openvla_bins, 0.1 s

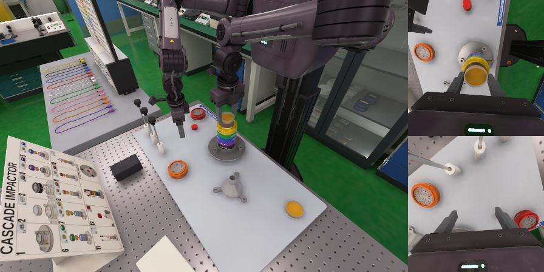R -96 -38 835, 8 71 70, -15 -68 72, 89. L 85 -75 725, 7 71 70, 85 -41 33, 54. Base. Camera 652, -7 -71 -70

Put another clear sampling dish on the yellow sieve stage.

128 128 128 128 128 128 207 128 129 129 128 128 128 102 128 128 128
